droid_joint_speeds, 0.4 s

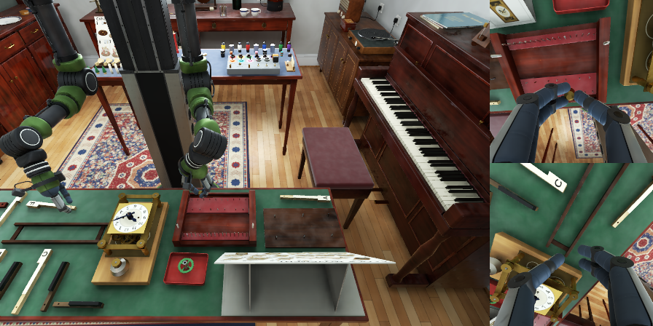R joints 1 -7 103 25 -65 138, 477 -187 963, 0 0 -100, -81 -59 0, 20, tips 0 -19 146, 12 18 147, -12 18 147. L joints 13 -2 99 36 -110 73, 425 243 961, 1 4 -100, -21 -98 -4, 5, tips 0 12 144, 12 -10 147, -12 -11 146. Torso joints 817. Base. Camera 980 401 1655, -71 0 -71, 1 100 -1

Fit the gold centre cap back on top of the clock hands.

[0.07, 0.00, 0.00, 0.04, -0.03, -0.07, 0.84, 0.000, 0.000, 0.000, 0.000, 0.000, 0.000, 0.000, 0.000, 0.000, -0.59, 0.23, -0.26, -0.04, -0.04, -0.12, 1.00, 0.000, 0.000, 0.000, 0.000, 0.000, 0.000, 0.000, 0.000, 0.000, 0.000, 0.000, 0.000, 0.000]
